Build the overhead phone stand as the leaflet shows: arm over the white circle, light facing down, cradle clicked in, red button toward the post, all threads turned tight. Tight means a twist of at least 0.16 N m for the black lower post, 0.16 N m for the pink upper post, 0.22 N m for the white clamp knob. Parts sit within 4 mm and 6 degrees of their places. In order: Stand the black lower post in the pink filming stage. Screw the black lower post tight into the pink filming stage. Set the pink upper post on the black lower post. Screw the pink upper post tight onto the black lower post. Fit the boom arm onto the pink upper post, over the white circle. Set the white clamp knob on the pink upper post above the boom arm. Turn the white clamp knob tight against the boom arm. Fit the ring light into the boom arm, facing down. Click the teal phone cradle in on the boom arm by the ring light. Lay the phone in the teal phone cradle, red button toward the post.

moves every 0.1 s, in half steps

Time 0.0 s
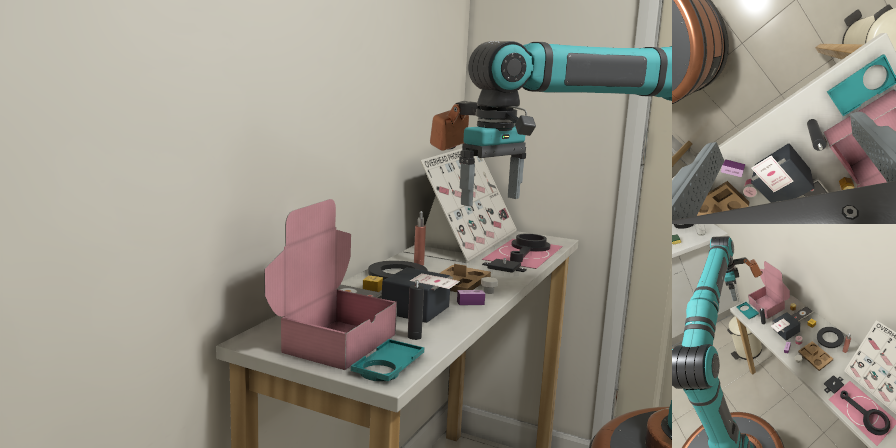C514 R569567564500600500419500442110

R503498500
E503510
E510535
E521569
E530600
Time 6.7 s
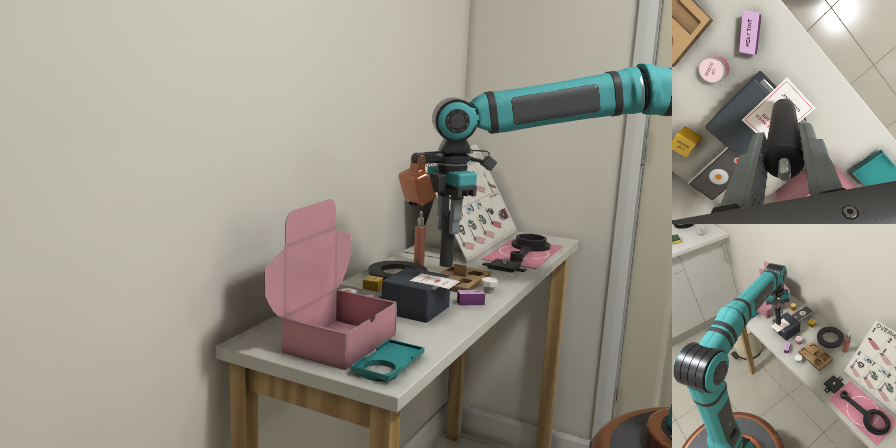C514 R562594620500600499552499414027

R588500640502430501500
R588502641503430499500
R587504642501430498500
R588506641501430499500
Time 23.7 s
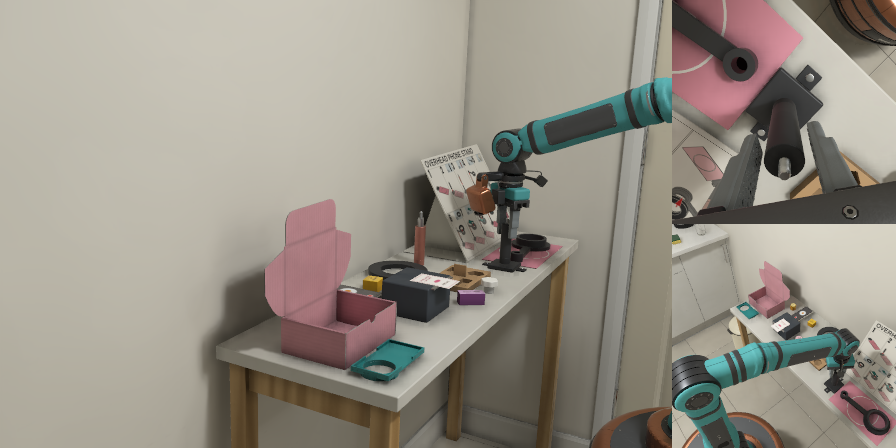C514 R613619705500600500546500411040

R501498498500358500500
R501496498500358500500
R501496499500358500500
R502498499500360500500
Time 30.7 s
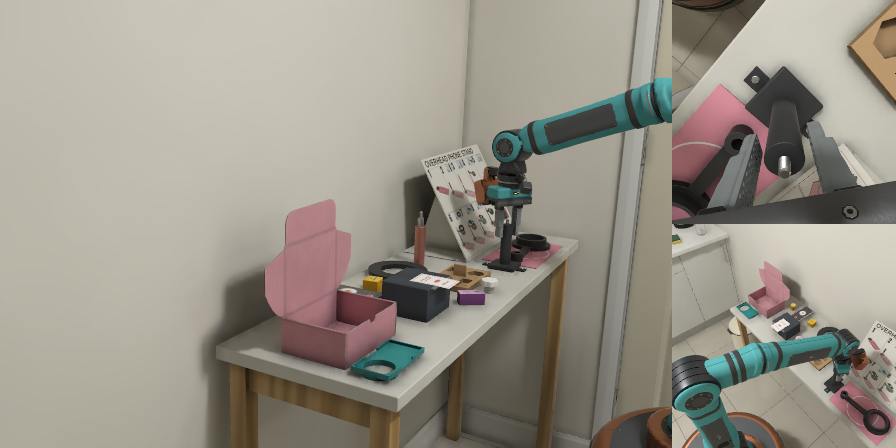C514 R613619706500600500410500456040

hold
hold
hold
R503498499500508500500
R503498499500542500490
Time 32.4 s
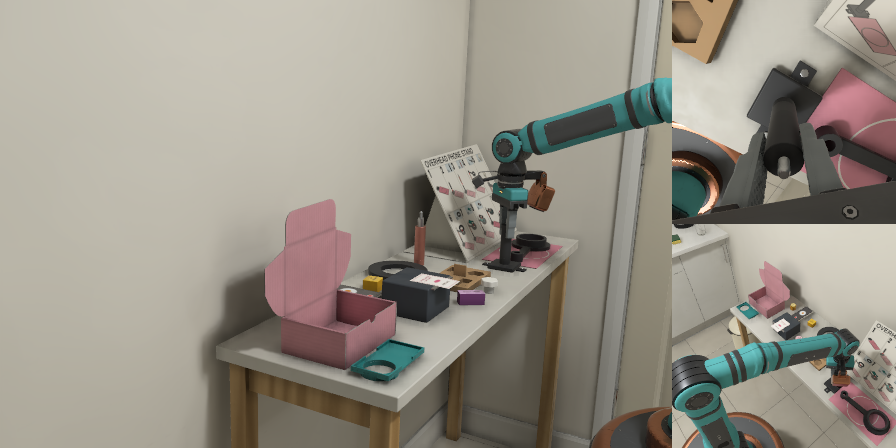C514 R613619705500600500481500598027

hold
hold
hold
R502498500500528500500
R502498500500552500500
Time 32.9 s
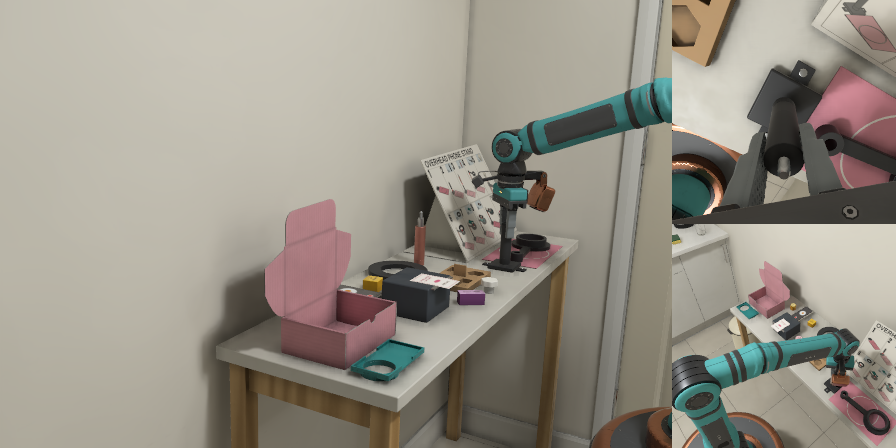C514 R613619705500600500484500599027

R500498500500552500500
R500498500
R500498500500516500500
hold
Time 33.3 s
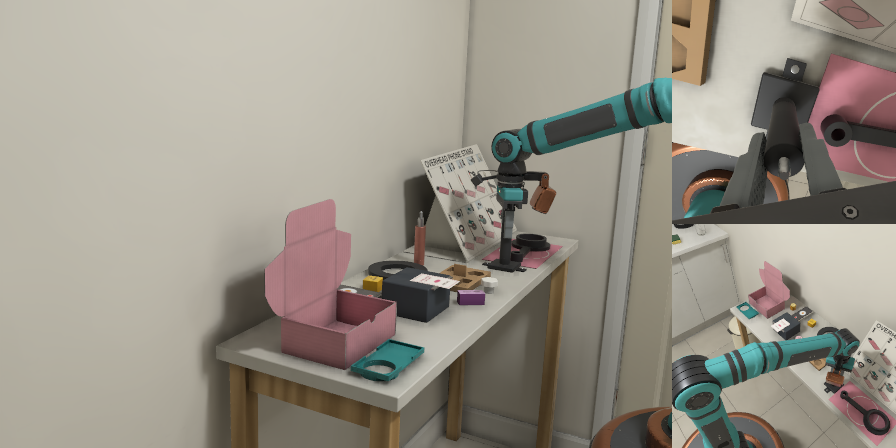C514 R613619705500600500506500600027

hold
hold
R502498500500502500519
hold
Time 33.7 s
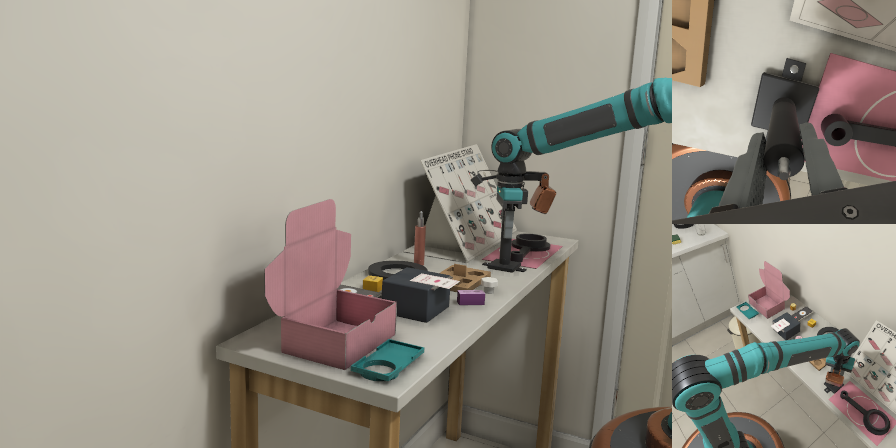C514 R613619705500600500507500600040

hold
hold
R502492498
R502478498
R502456498
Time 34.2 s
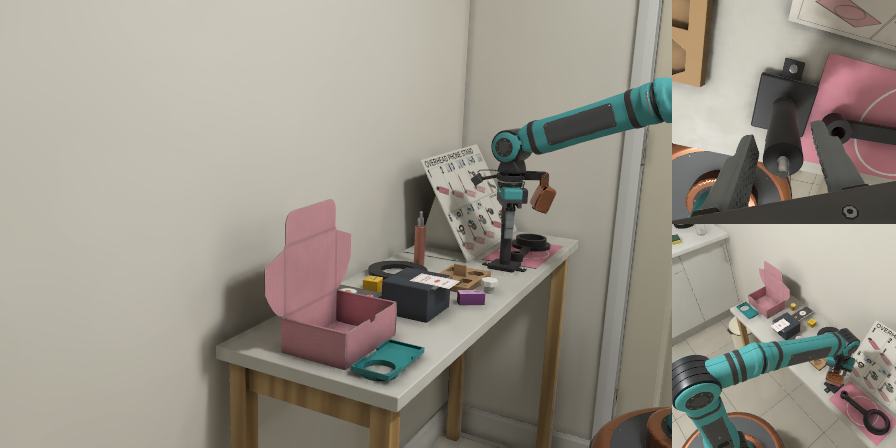C514 R613618706500600500508500600046

R502428500
R500412500500486502509
R498408498500460502500
R492414497500428500500
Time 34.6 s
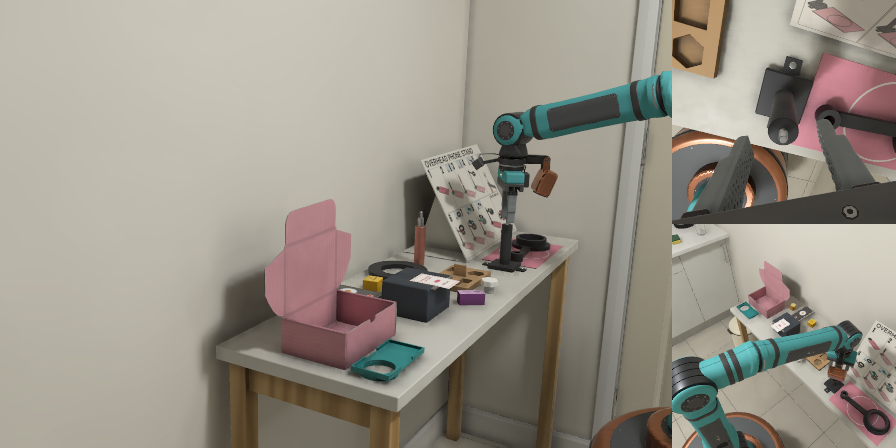C514 R613606706500600500501500600055

R482418494500400500500
R471420491500384500500
R460422486500376500500
R452428484500374500500
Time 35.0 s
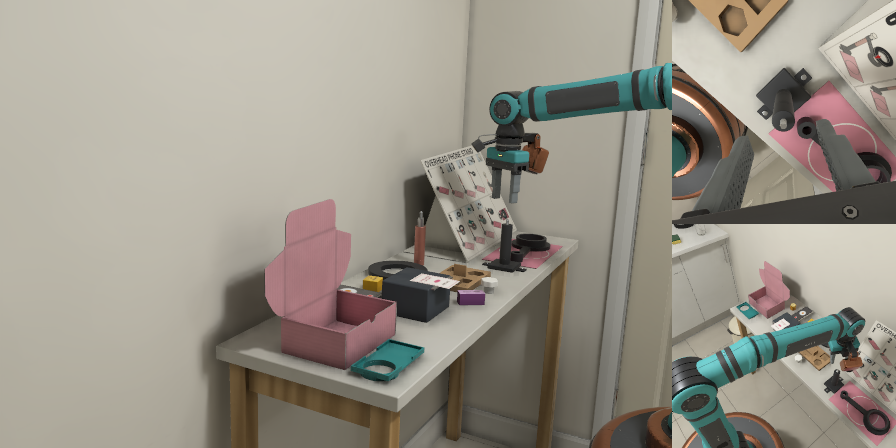C514 R609594704500600500446500584055

R443438485500376500500
R437452488500376500500
R432468494500376500500
R429484499499374503500
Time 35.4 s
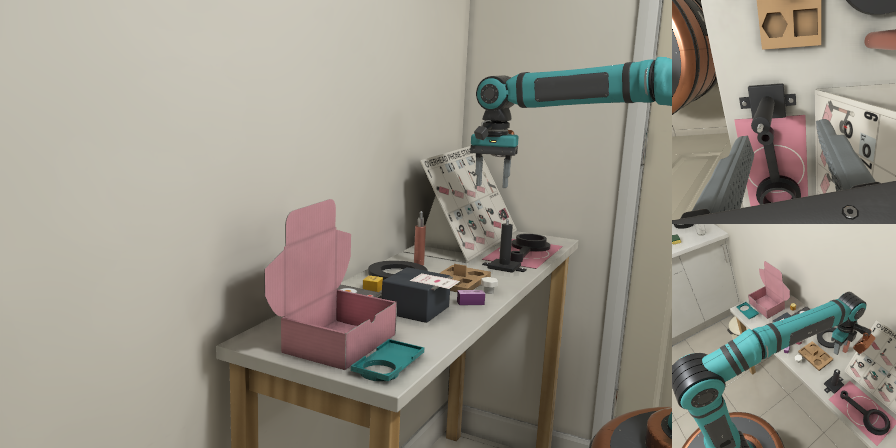C514 R599585703501600500405501531055

R427498502499374503500
R426508506498374502500
R426518509500374500500
R424524512500372500500
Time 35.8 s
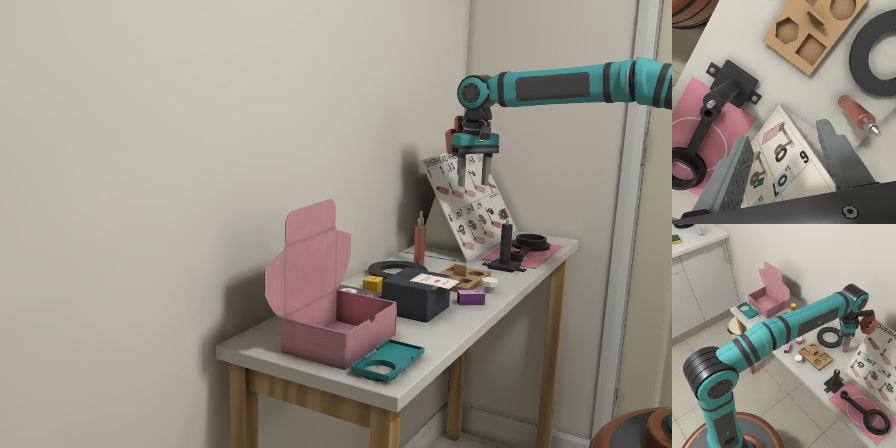C514 R587586703500600500407500462055

R425528515499372502500
R424534516499372502500
R423536516500374503500
R423540518501374502500
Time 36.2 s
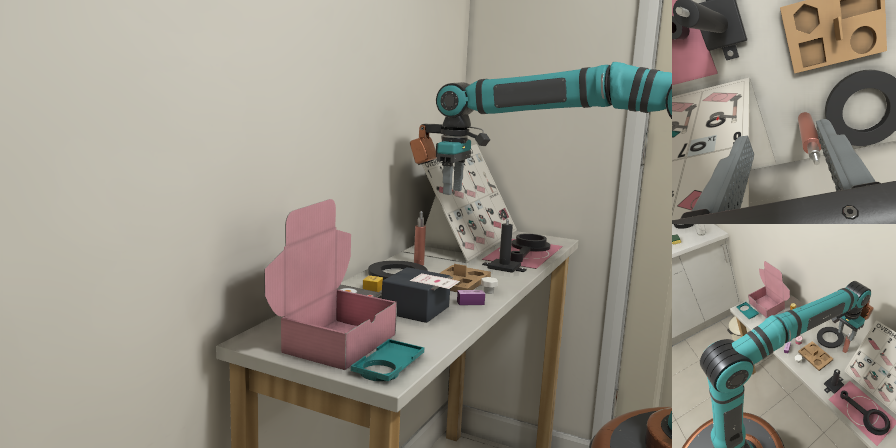C514 R574591706500600500454500411055

R423542517501374502500
R428540518500380500500
R436538516498392500500
R447530514498414500500
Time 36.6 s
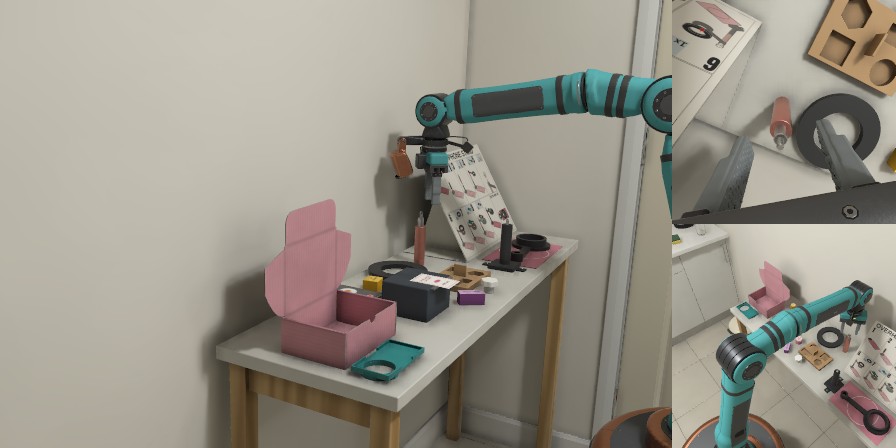C514 R562598709501600500519500402055

R463522511500438502500
R479512506499462502500
R490502502499480502500
hold
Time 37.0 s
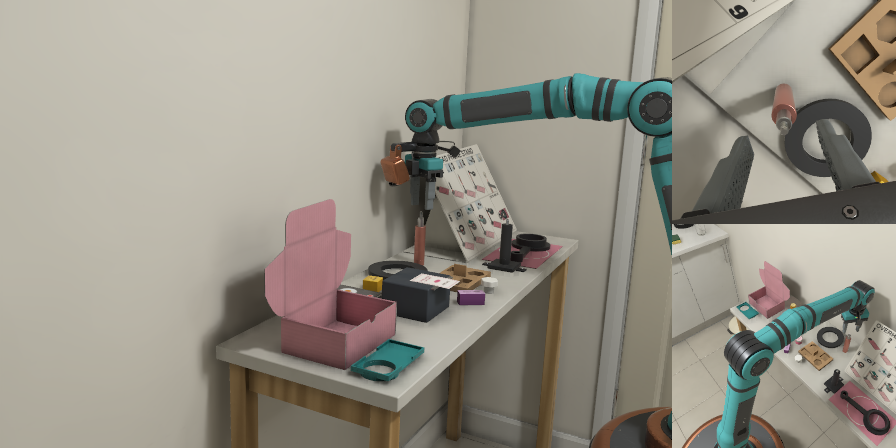C514 R557601710500600500546500411055

R500498500
hold
hold
R503506499
R503518499
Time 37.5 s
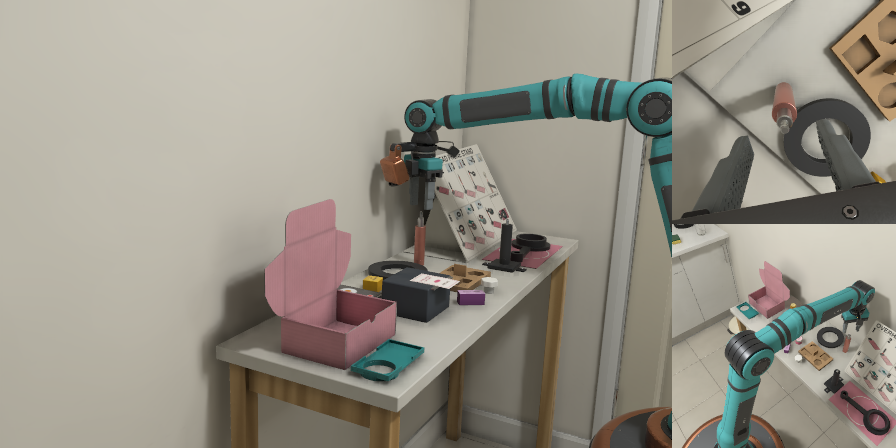C514 R557602710500600499547499412055

R504536497
R505552498
R505562498
R504564500
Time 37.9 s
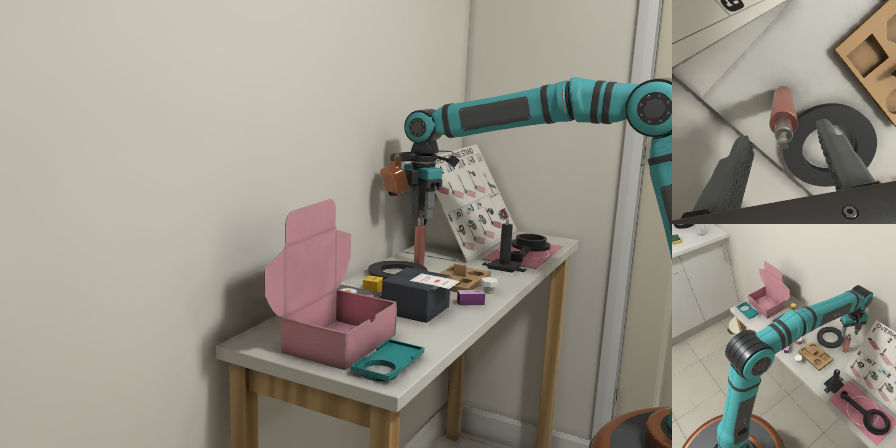C514 R557608710500600499547499412055

R503564499
R503560499
R503550499
R503538499
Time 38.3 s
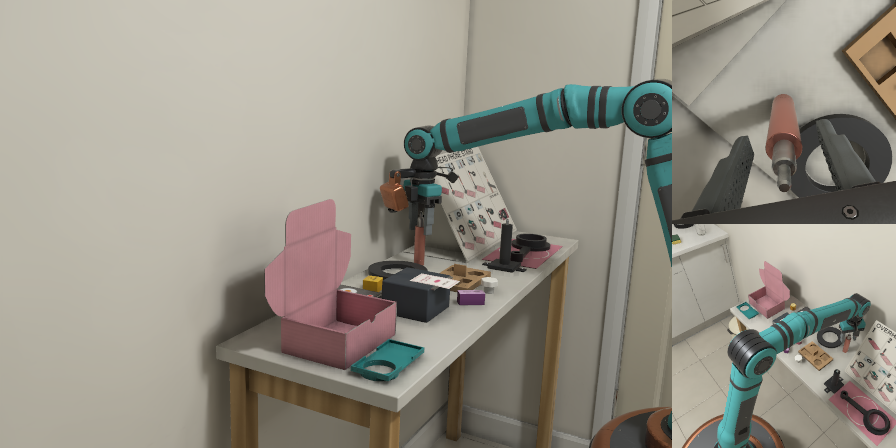C514 R557619710500600499547499412055

R503520499502500501500
R503508499502500501466
hold
R503498499500500500500
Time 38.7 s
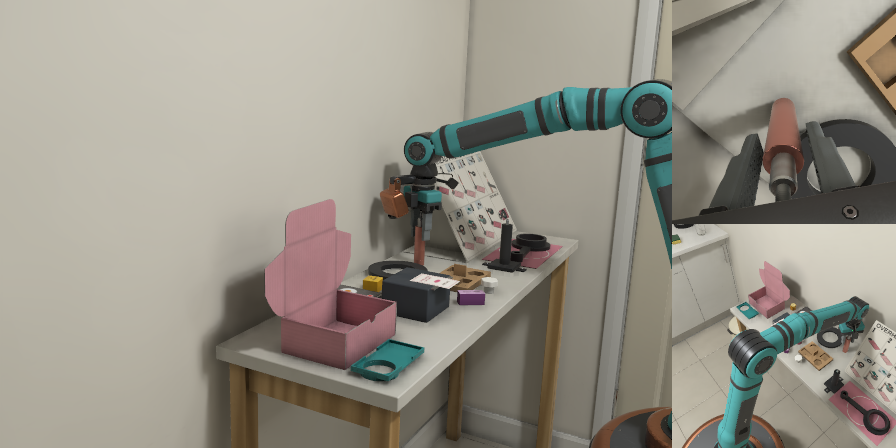C514 R557622710500600500547500412028

hold
R502496501500500500490
R502486501500500500490
R503472499500498500490
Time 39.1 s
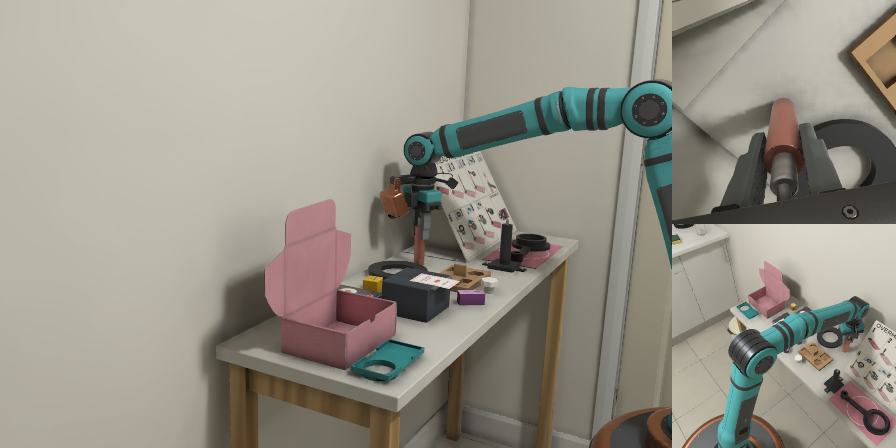C514 R557622710500600500547500412027

R512450499500482500500
R524430497500464500500
R550412496500440500500
R575400493500424500500
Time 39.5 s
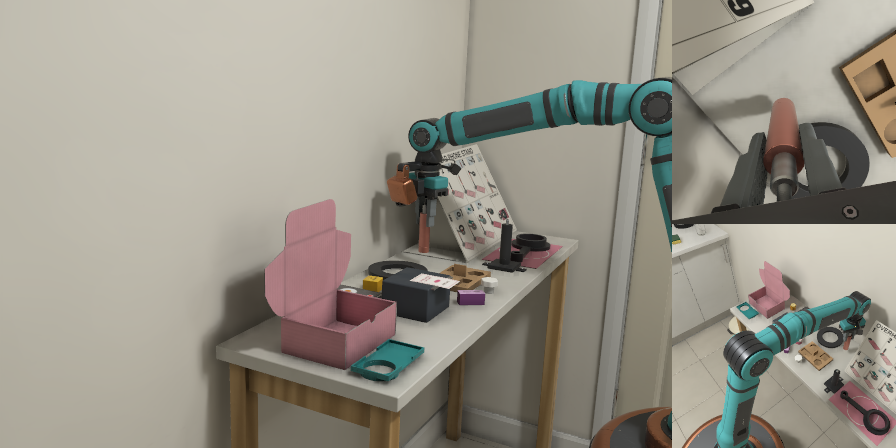C514 R561612710500600500564500423027

R602398491500414500500
R620398489500408500500
R626406489500410500500
R627414488500412500500
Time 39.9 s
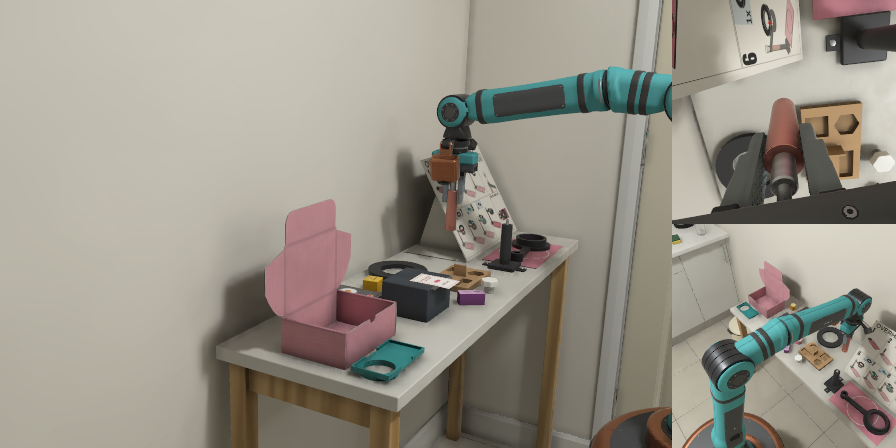C514 R579596708499600500593501463027

R629420488499412498500
R633424488499408498500
R635434490500404498500
R630448489500402500500
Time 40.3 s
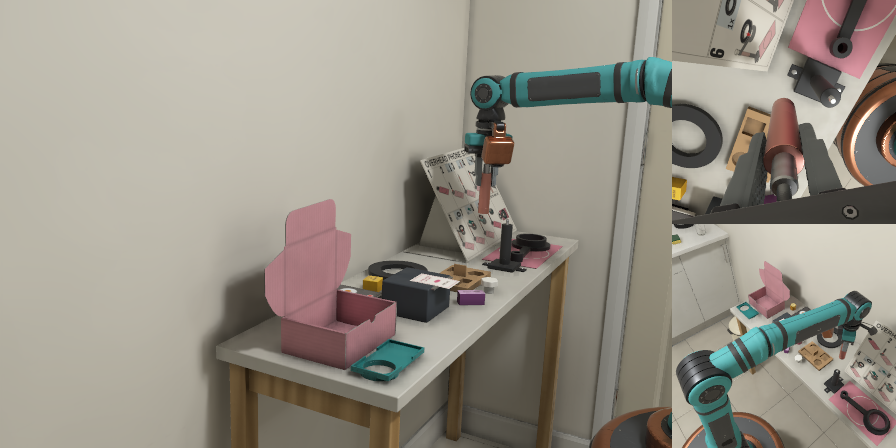C514 R600585707500600500599500513027

R609476491500408500500
R581502492500418498500
R548522496501442498500
R523528498501466498500
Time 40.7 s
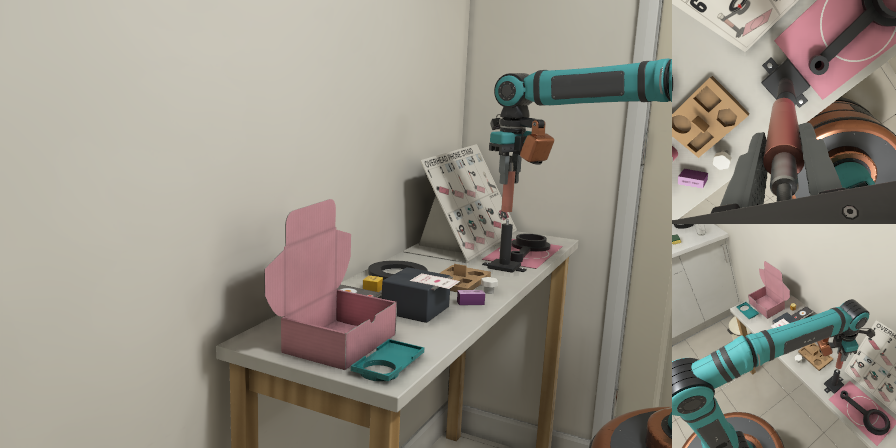C514 R612585706500600500585500553027

R510520499
R504508498500494500500
hold
hold
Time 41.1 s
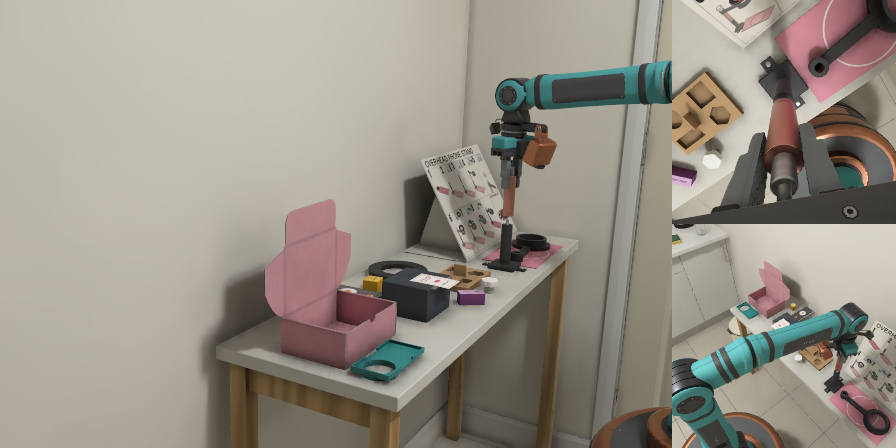C514 R613587705500600500582500557027

R503498499
hold
R503502499
R501506498
R501514498
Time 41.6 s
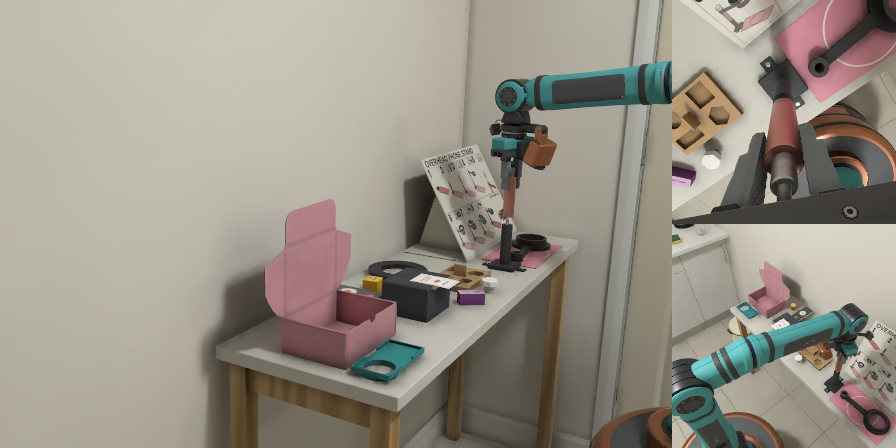C514 R613588706500600500582500557027

R501518498
R501520498
R501518498
R501514498
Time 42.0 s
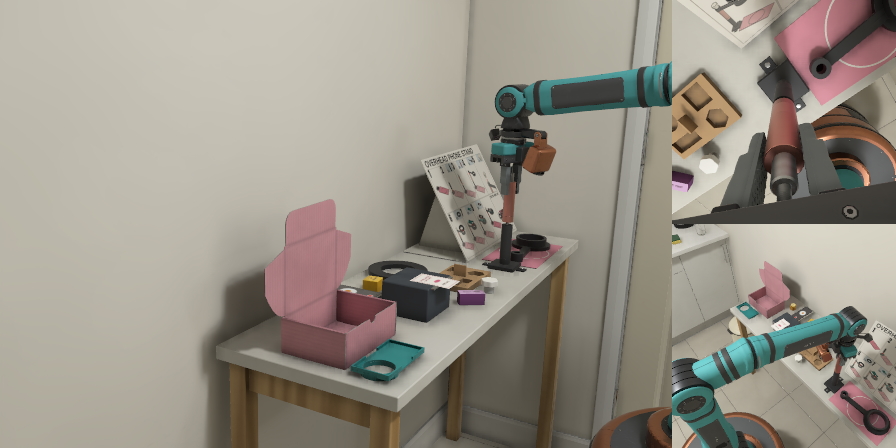C514 R613591706500600500582500557027

hold
hold
hold
R503500499500544500500
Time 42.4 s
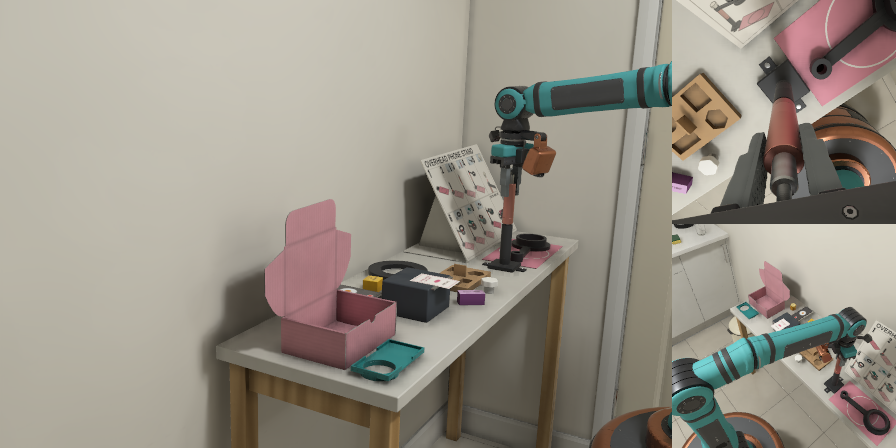C514 R613592705500600500582500557027

R503500499500586500500
R503500499500624500500
R502500501500636500500
R502500501500642500500
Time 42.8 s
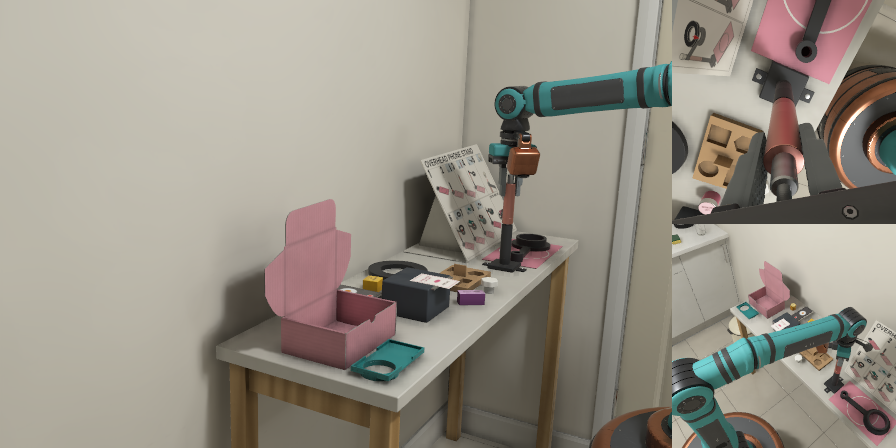C514 R613592705500600500600500497027

R502500500500642500500
R502500500500642500500
R502500499500642500500
R502500499500642500500
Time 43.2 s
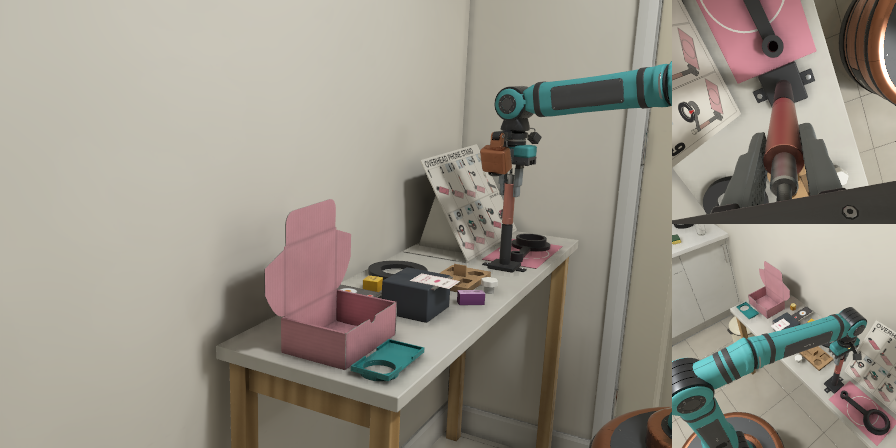C514 R613592705500600500569500428027

R503500500500642500500
R502500501500642500500
R502500501500642500500
R502500501500642500500
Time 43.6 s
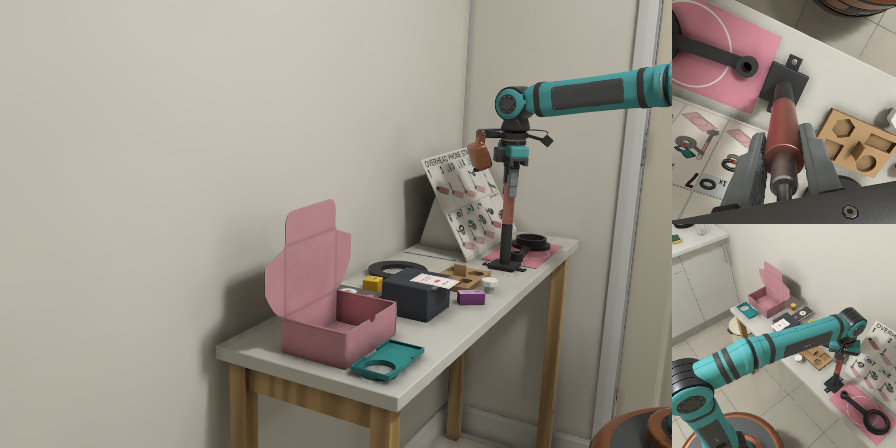C514 R613592705500600500508500400027

R502500500500642500500
R502500500500642500500
R502500499500642500500
R503498501500642500500
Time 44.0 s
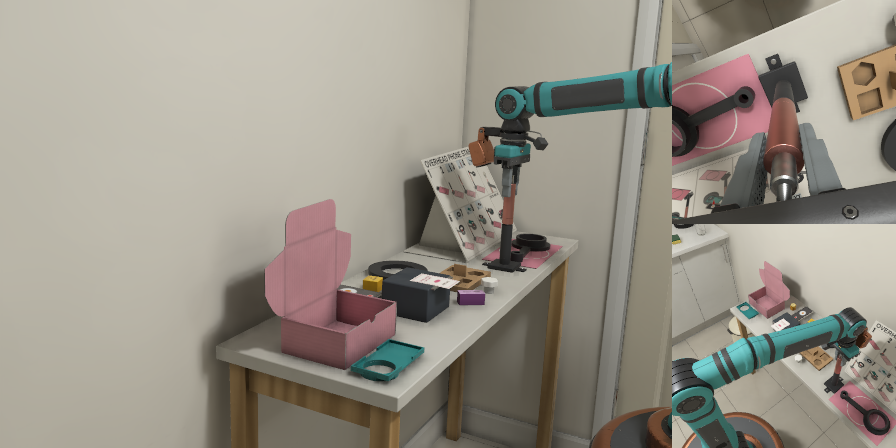C514 R613592705500600500429500430027

R501498502500642500500
R502498501500642500500
R502498501500642500500
R502498501500642500500
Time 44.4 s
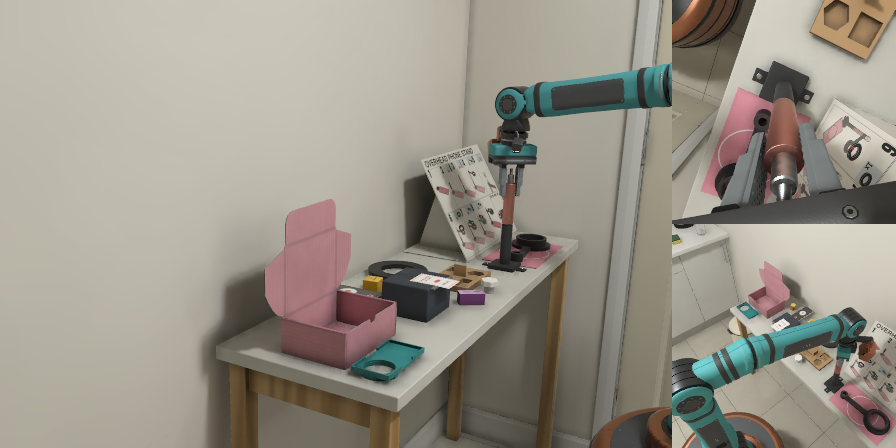C514 R613592705500600500400500500027

R502498500500642500500
R502498500500642500500
R502498501500642500500
R503498501500642500500
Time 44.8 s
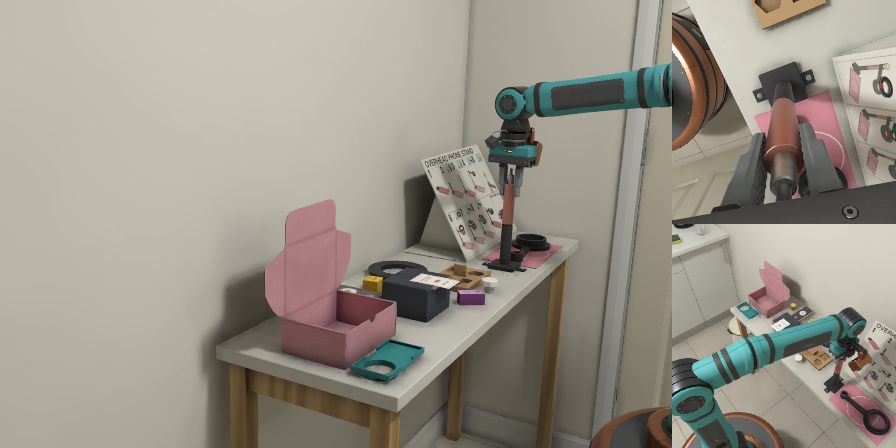C514 R613592705500600500429500570027

R503498500500642500500
R503498500500642500500
R502498501500642500500
R502498501500642500500
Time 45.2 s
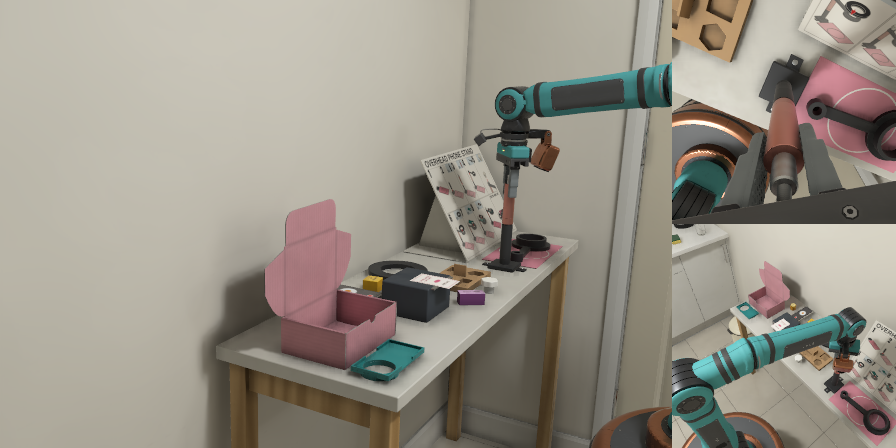C514 R613592705500600500499500600027

R502498500500634500500
R502498500500598500500
R502498499500556500513
hold
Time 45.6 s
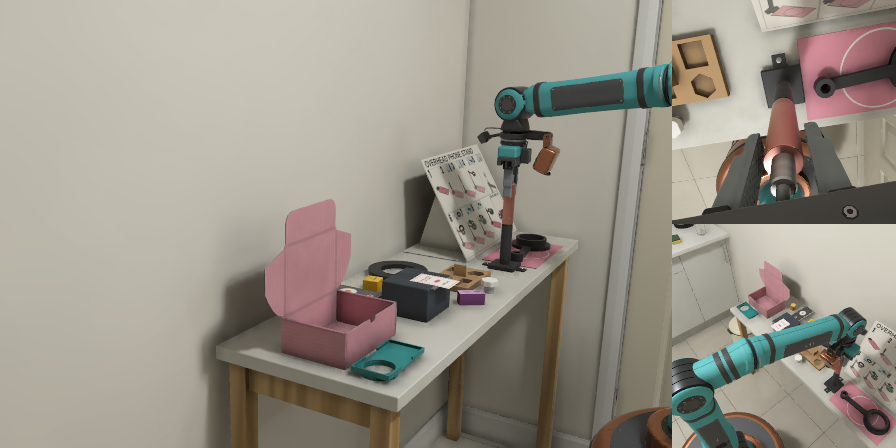C514 R613592706500600500549500587040

hold
R502498499
R502498499500494500500
R502498499500458500500
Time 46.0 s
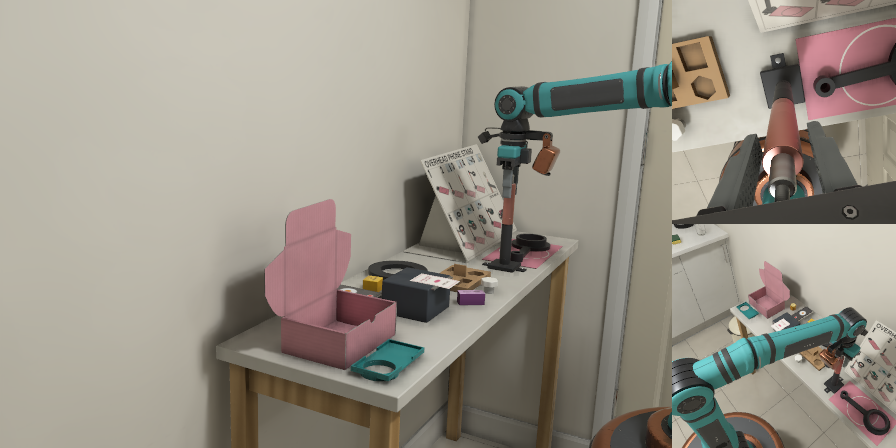C514 R613593706500600500549500587040

R502498499500416500500
R502498499500380500500
R502498499500364500500
R502498500500360500500
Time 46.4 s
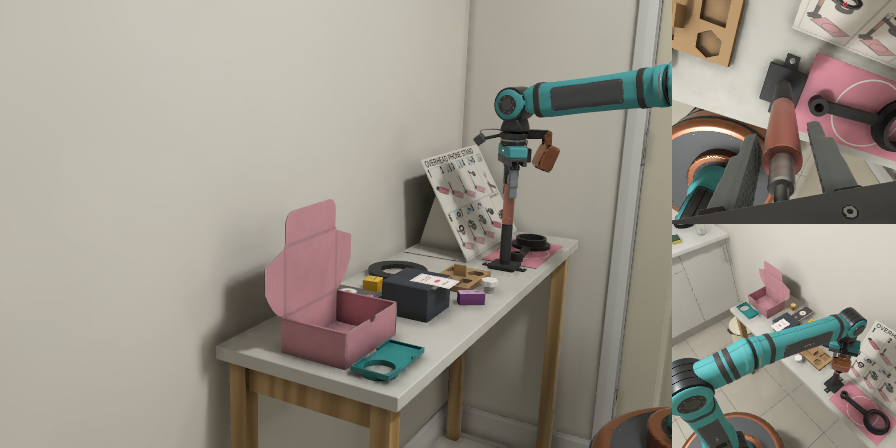C514 R613593706500600500489500599040

R502498498500360502500
R500498498500360502500
R501498498500358500500
R501498498500358500500
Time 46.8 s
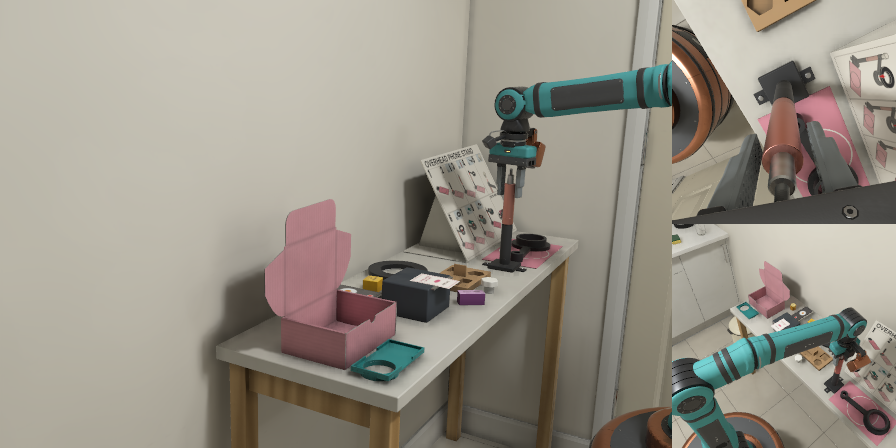C514 R613593706500600500422500563040

R501498499500358500500
R502498499501360502500
R502498499501360502500
R502498500500360502500
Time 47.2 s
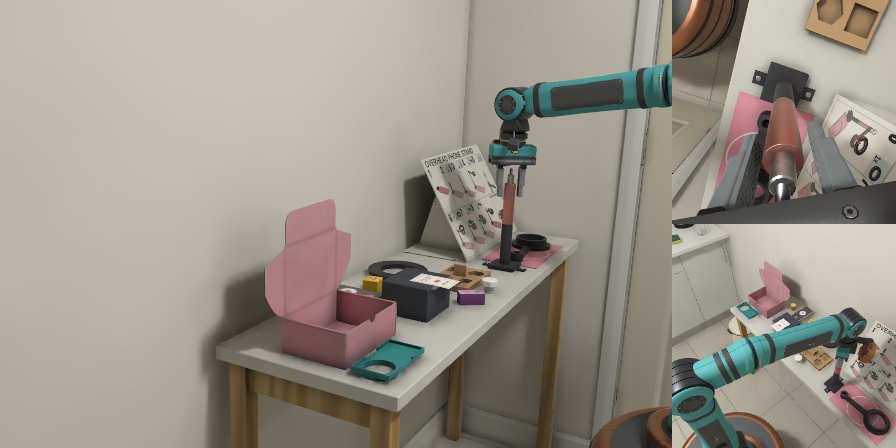C514 R613593706500600500400500490040

R502496498500358500500
R502496498500358500500
R503496499500358500500
R503498499500360500500
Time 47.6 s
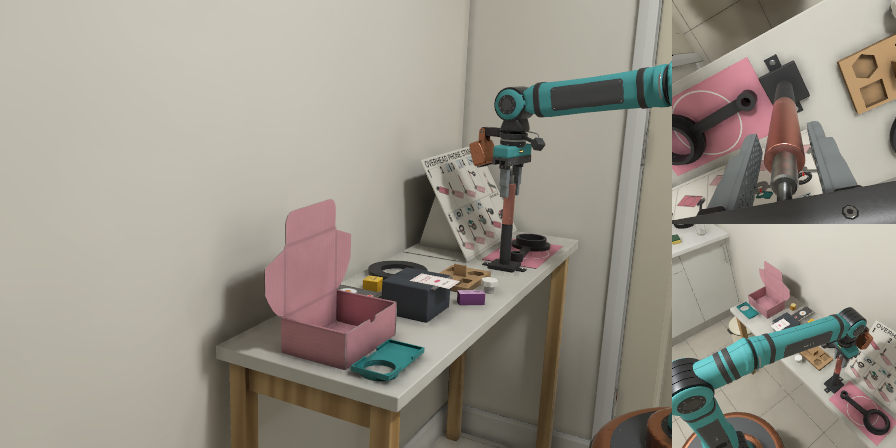C514 R613592706500600500436500423040

R501498499499360501500
R502498499498360501500
R502498499498358501500
R502498500500358500500
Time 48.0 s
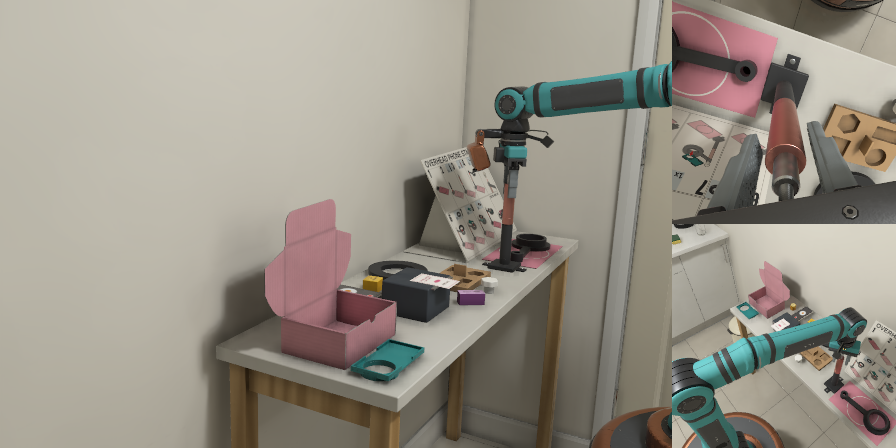C514 R613593706500600500509500400040

R502498498500358500500
R502498498500360500500
R501498498500360500500
R501498498500360500500
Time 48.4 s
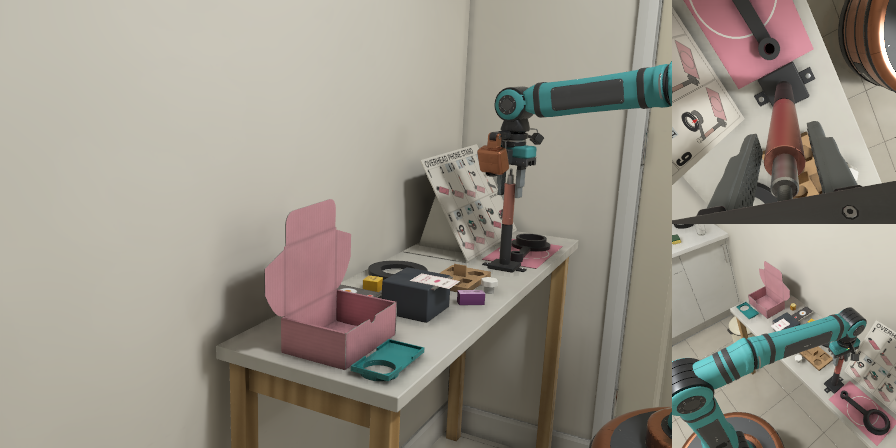C514 R613593706500600500569500428040

R501498499500360500500
R502498499500358500500
R502498499500358500500
R502498500500358500500
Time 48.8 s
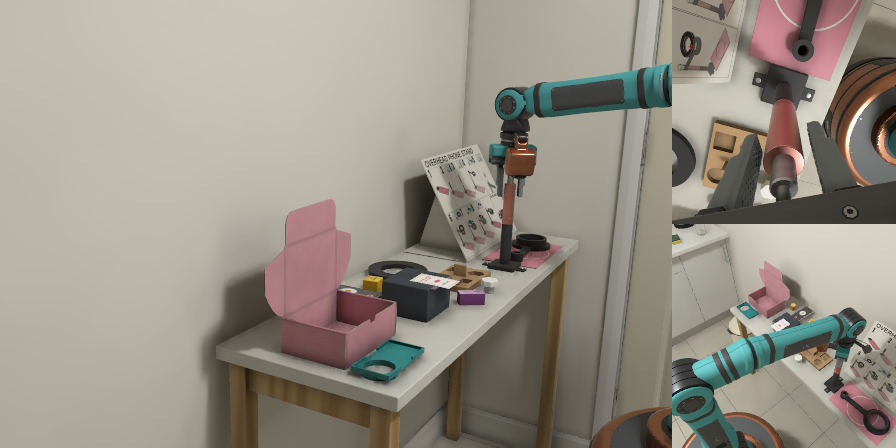C514 R613593706500600500600500508040

R502498500500366500481
R502496500500402500500
hold
R503498499
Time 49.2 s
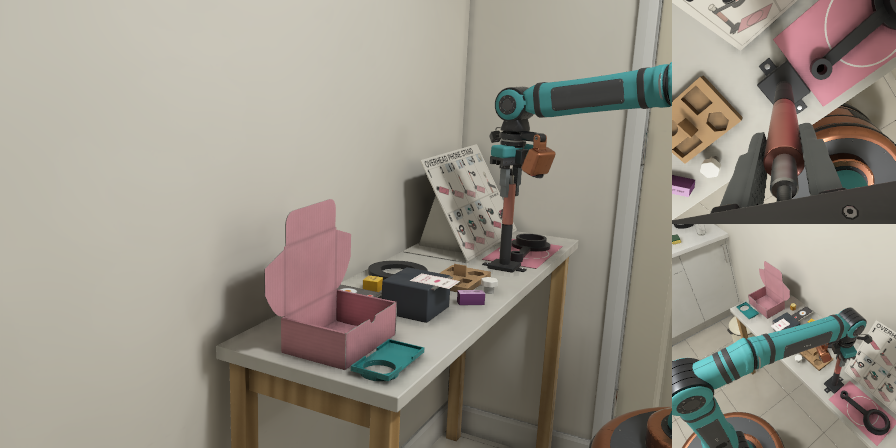C514 R613593706500600500583500556027

hold
hold
R503498499500500500490
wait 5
R503498499500544500500
R503498499500588500500
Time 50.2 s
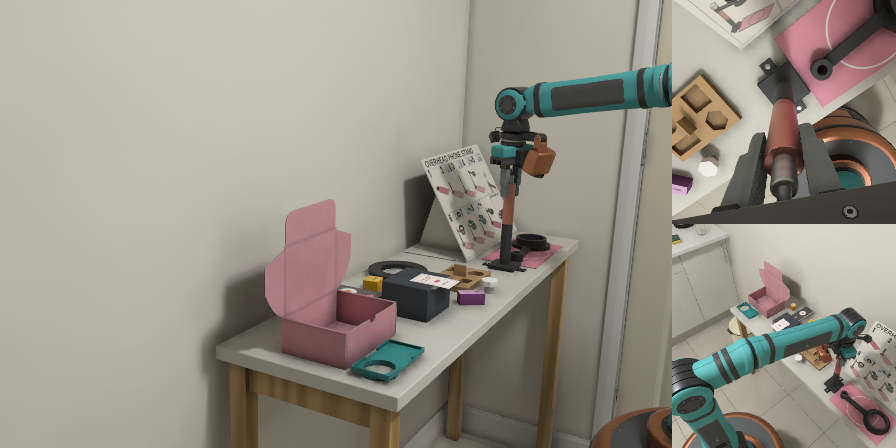C514 R613593706500600500584500554027

R503498499500624500500
R503498499500638500500
R502498499500640500500
R502498498500642500500
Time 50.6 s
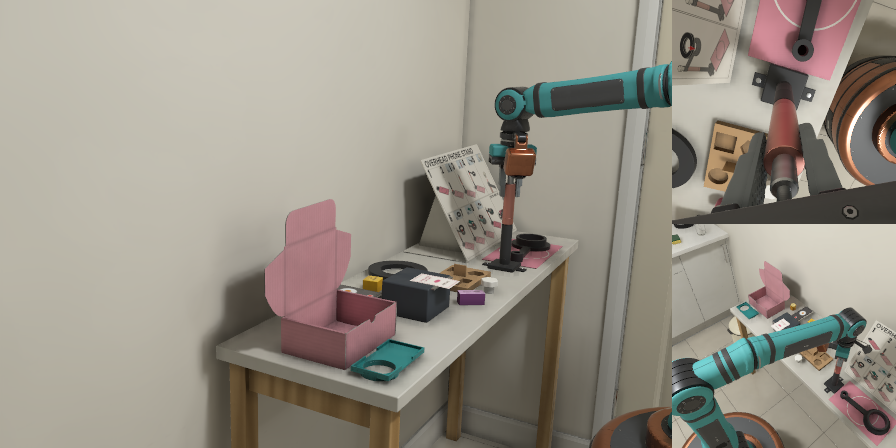C514 R613593706500600500599500487027

R502498500500640500500
R502498499500642500500
R502498499500642500500
R502498499500642500500
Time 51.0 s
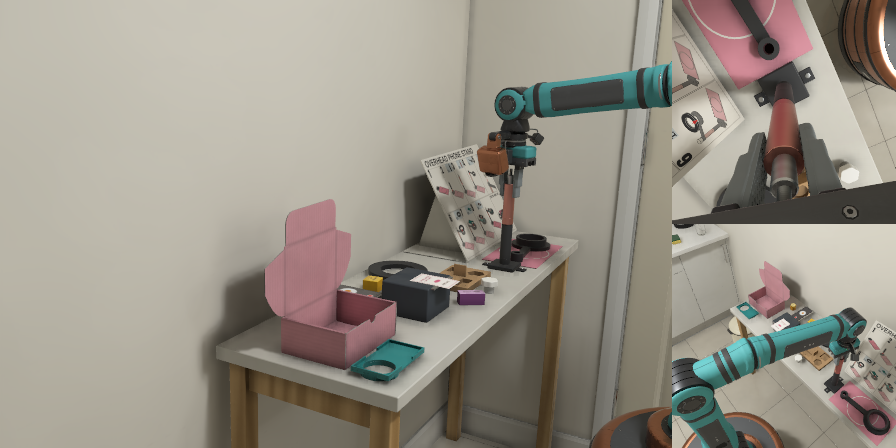C514 R613593706500600500561500421027

R501498498500640500500
R500498500500640500500
R500498500500640500500
R500498500500642500500
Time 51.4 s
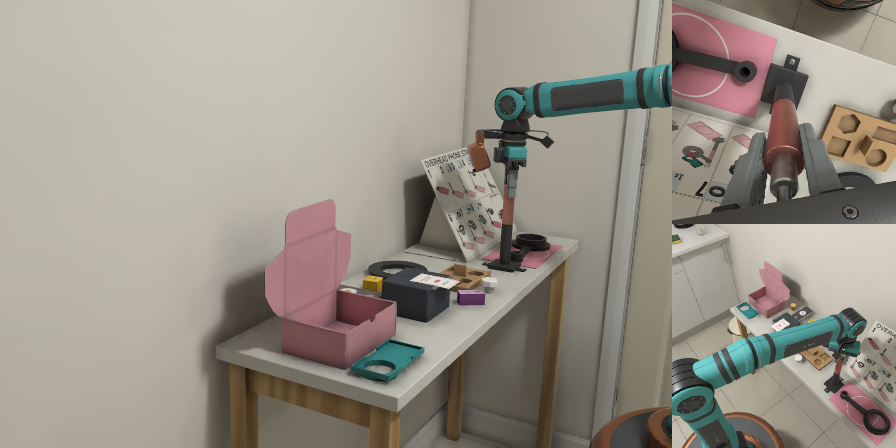C514 R613593705500600500489500401027

R500498500500642500500
R500498500500642500500
R501498502500642500500
R501498502500640500500
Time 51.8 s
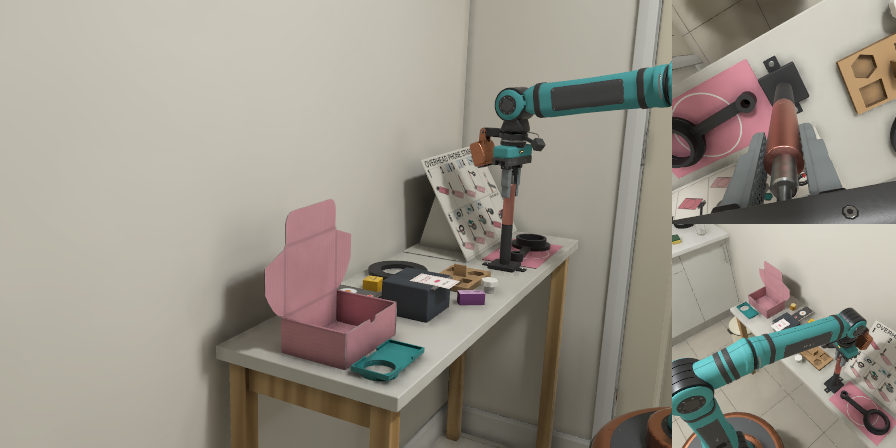C514 R613593705500600500422500438027

R502498501500640500500
R502498501500640500500
R502498501500642500500
R502498502500642500500
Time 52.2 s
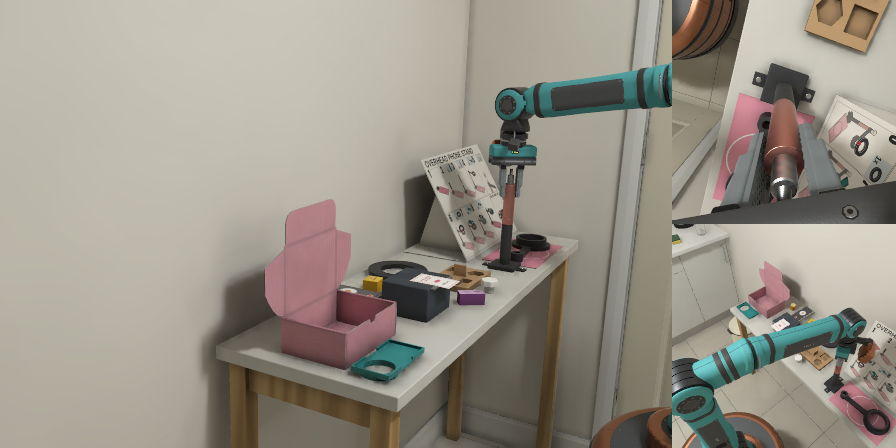C514 R613593705500600500400500500027

R502498502500642500500
R502498501502642499500
R503498501502640499500
R503498500502640499500
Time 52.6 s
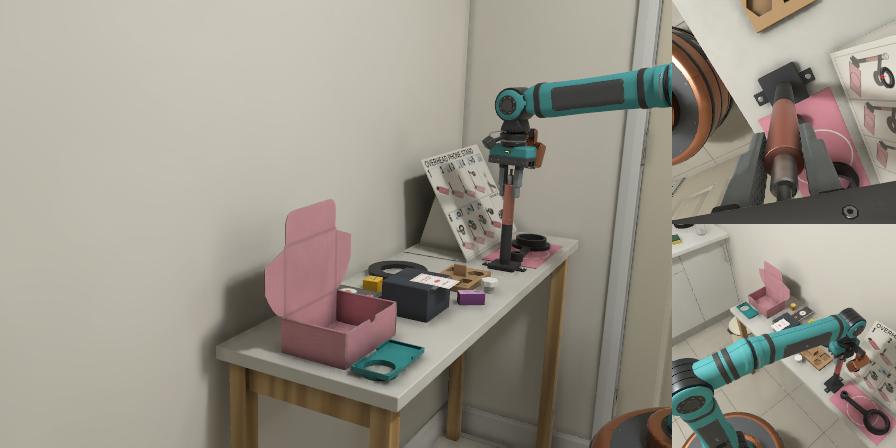C514 R613593705500600500437500577027

R503498503500640500500
R504498502500642500500
R504498501501642498500
R504498500500634498500
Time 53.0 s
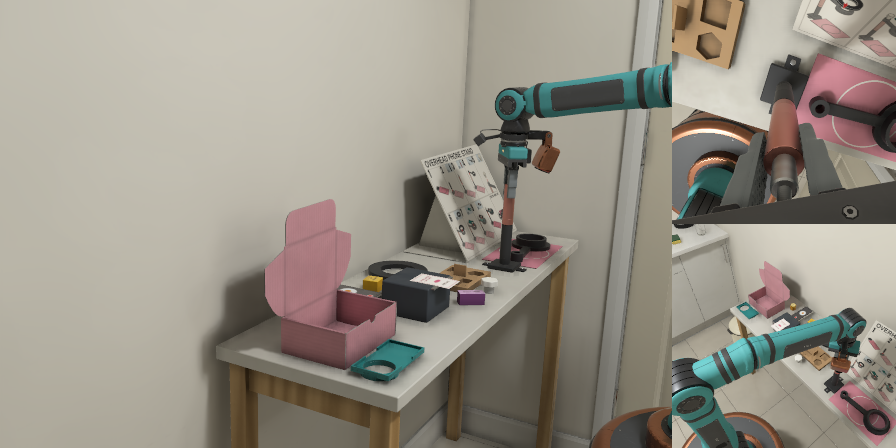C514 R613593705500600500509500600027

R504498500500598498500
R504498499500556500513
hold
hold
